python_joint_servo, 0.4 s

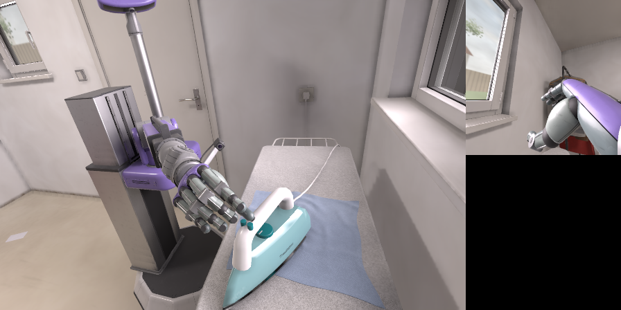R joints 48 98 46 55 -2 -20, 581 -526 1119, 84 -37 -39, 4 -69 73, 66, tips 15 7 122, 21 88 123, 4 88 123, -12 88 120, -28 89 104. Torso joints 533. Camera 670 -768 1337, -31 84 -44, 95 29 -12
arm.servo_j([0.831, 1.717, 0.046, 0.959, -0.040, -0.350])
arm.gripper.move(0.066)
arm.move_thumb(0.015, 0.007, 0.122)
arm.move_index(0.021, 0.088, 0.123)
arm.move_middle(0.004, 0.088, 0.123)
arm.move_ring(-0.012, 0.088, 0.120)
arm.move_little(-0.028, 0.089, 0.104)
torso.move(0.533)

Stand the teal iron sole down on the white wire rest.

arm.servo_j([0.853, 1.803, 0.029, 0.908, -0.446, -0.592])
arm.move_thumb(0.015, 0.006, 0.122)
arm.move_little(-0.028, 0.089, 0.105)
